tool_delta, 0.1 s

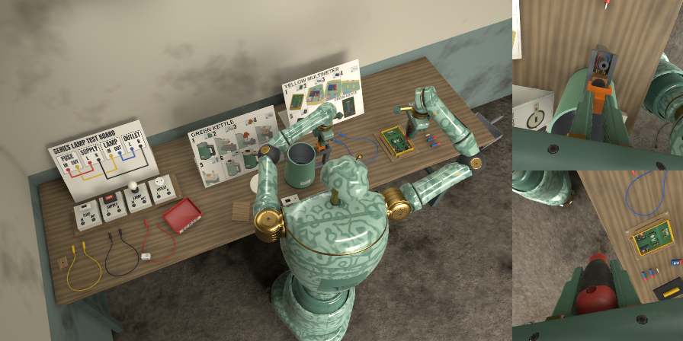R 576 1443 1049, 0 100 0, -14 0 99, 32. L 242 1622 1129, 0 100 0, 34 -1 -94, 13. Base. Camera 1862, -3 85 52, 100 3 0

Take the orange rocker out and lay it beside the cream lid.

R500500500500500500468 L489517476500500501487 B500500500
